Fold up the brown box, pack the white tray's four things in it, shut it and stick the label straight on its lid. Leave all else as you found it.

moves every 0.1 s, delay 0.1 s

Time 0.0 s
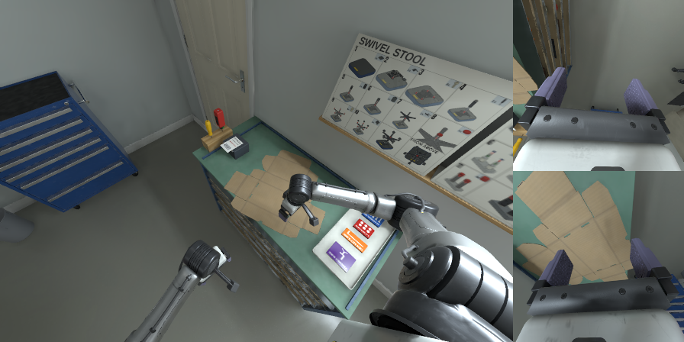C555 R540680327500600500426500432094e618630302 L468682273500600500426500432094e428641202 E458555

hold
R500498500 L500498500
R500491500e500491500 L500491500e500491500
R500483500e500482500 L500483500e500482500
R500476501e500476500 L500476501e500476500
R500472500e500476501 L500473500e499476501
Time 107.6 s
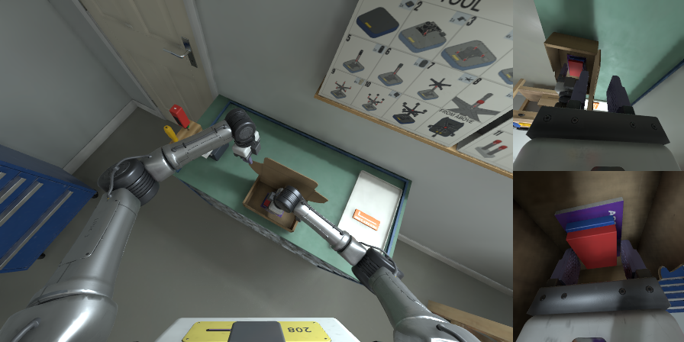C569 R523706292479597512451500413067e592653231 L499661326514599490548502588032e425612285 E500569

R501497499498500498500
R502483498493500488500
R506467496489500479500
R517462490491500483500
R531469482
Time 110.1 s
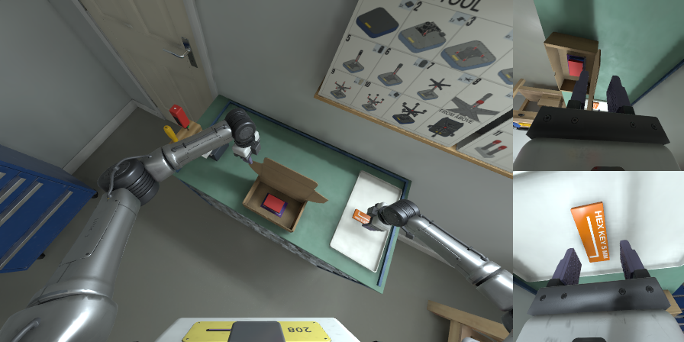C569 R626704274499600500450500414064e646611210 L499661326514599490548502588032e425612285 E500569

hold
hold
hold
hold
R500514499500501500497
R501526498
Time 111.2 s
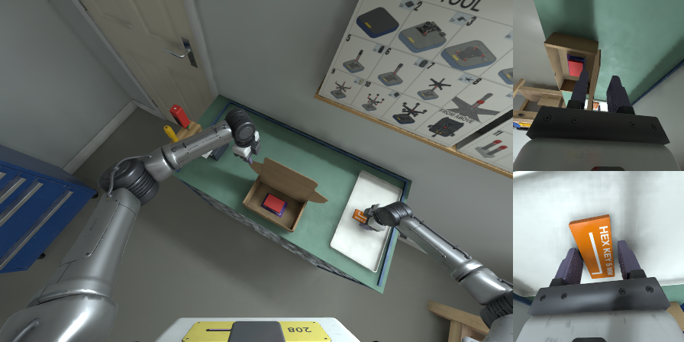C569 R626712274500600500449500414058e642616211 L499661327514599490548502588032e424612285 E500569

R500500500
R500500500500500500497
hold
R500500500500500500497
hold
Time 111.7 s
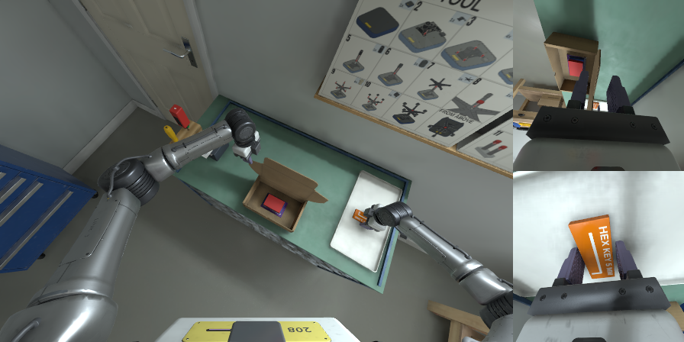C569 R626712274500600500449500414049e642616211 L499661326514599490548502588032e425612285 E500569

R500500500500500500497
hold
R500500500500500500497
hold
hold
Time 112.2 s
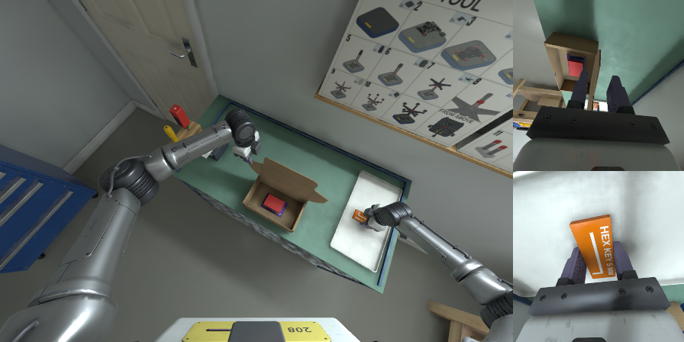C569 R626712274500600500449500414044e642616211 L499661326514599490548502588032e425612285 E500569

R500500500500500500497
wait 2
R495480498
R488461496
R476457491
R463468487e506488493
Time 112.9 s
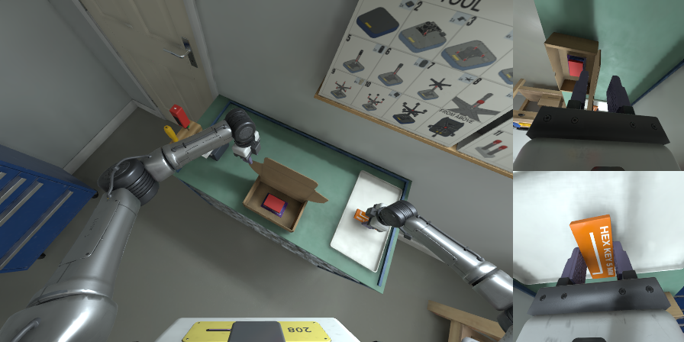C569 R621700272500600500449500414044e647608209 L499661327514599490548502588032e424612285 E500569

R452479484499499500500
R448486485
R447490488500499500500
R447492490
R445495492500499501500
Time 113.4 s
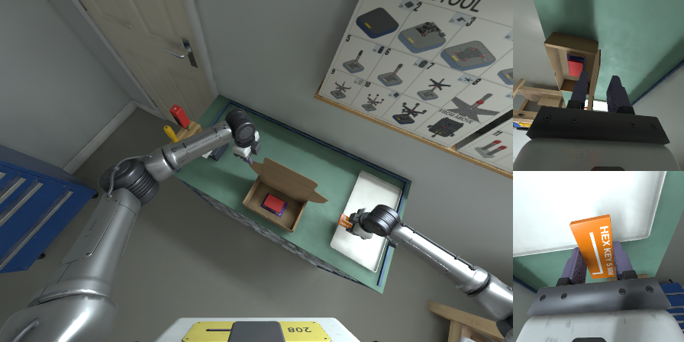C569 R595692265500600500450500413044e643615207 L499661326514599490548502588032e425613285 E500569

R445497496
R446498502500499500500
R446499507
R447500514
R450500521
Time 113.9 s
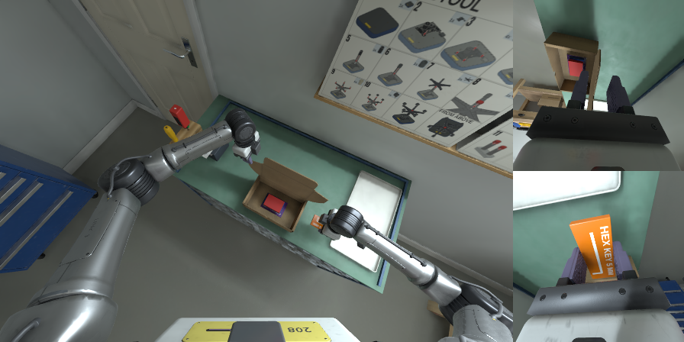C569 R567691267500600500451500413044e628634213 L499661326514599490548502588032e425612285 E500569

R452500525
R452499526
R452500527
R452500527
R453501527
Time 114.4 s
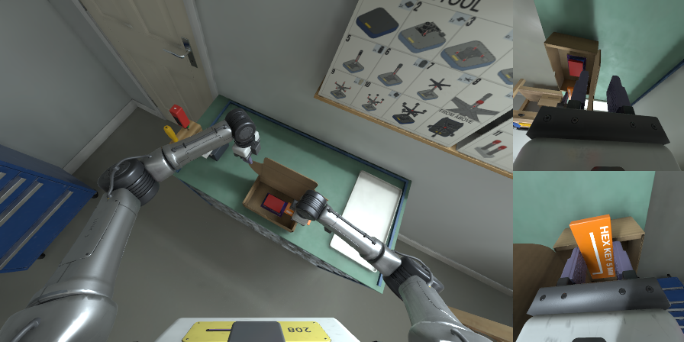C569 R542691281500600500451500413044e605647229 L499661326514599490548502588032e425613285 E500569

R454503525
R460515523
R469526518
R484530510
R495526504
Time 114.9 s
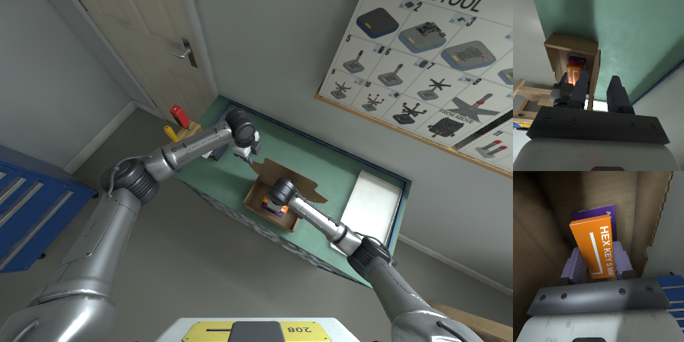C569 R524700291500600500451500413044e587651239 L498661326514599490548502588032e425613285 E500569

R501516500
hold
hold
R501500500
hold
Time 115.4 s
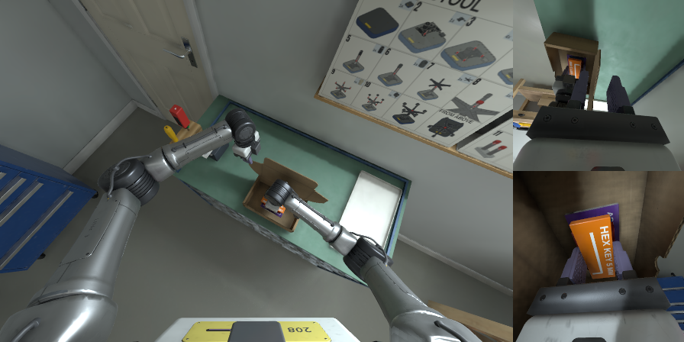C569 R524704291500600500451500413044e586652238 L499661326514599490548502588032e425613285 E500569

hold
hold
R501500501
hold
hold
hold
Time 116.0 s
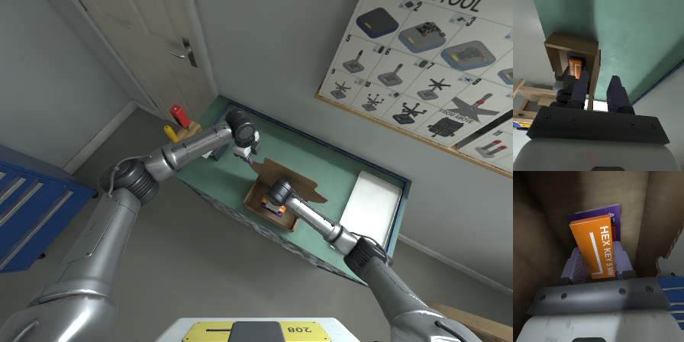C569 R524704291500600500451500413044e586652238 L499661326514599490548502588032e425613285 E500569

R500500500500500500514
hold
hold
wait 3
R500496499
R500478497
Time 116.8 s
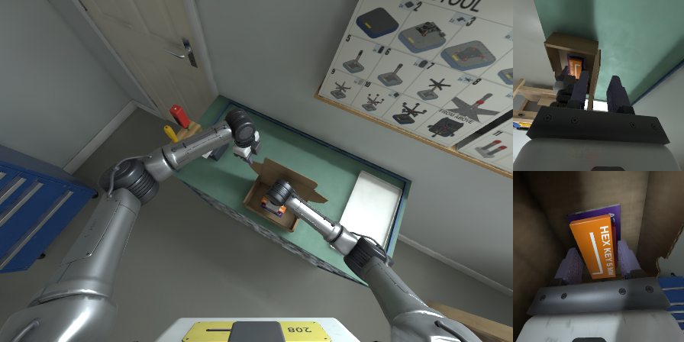C569 R524704291500600500451500413058e586652238 L499661326514599490548502588032e425613285 E500569

R502459494501500501494
R509451491501500503500
R516452487501500503490
R523455484501500503500
R528458484501500503486
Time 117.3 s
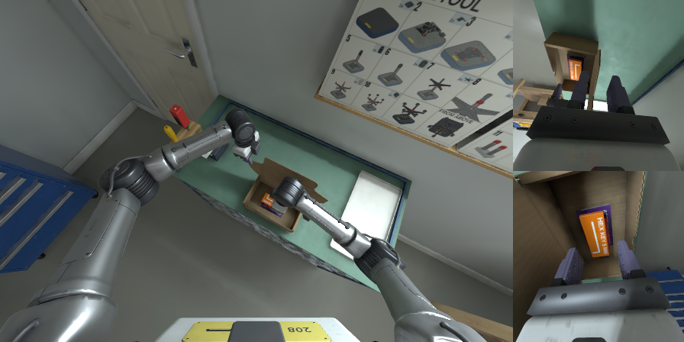C569 R530681286496600502451500413049e596649236 L499661326514599490548502588032e425613285 E500569

R533461485501500503500
R537462487501500504496e543480494
R540465491501500504500e553468500
R544468495501500503496e556461500
R546474501501500503500
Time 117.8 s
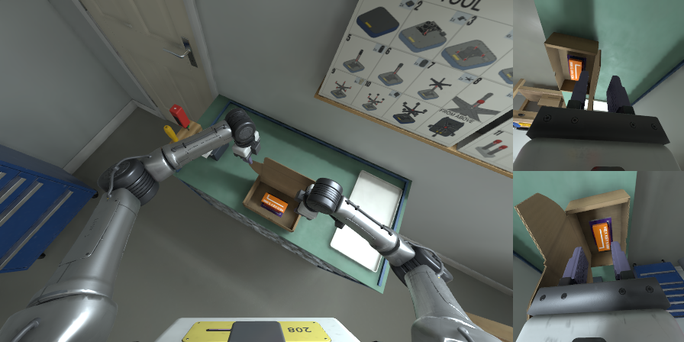C569 R549662280490599505451499413036e619636234 L499660326514599490548502588032e424612285 E500569

R546482507501500504496
R543497516501500504500
R538510523501500503500
R523511517
R508505507
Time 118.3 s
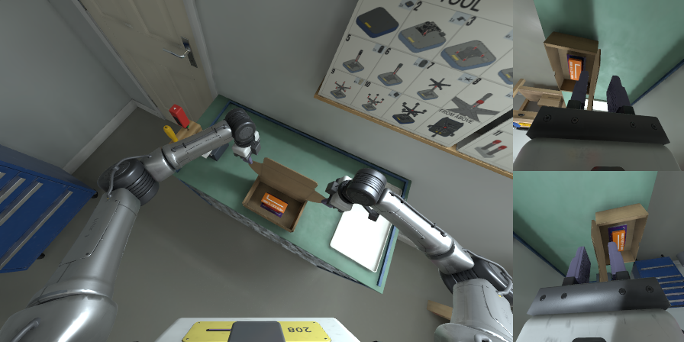C569 R569660288484599506451498413032e634624228 L499660327514599490548502588032e424612285 E500569

R500501500501500500500
R499500500
hold
hold
hold
R499500500
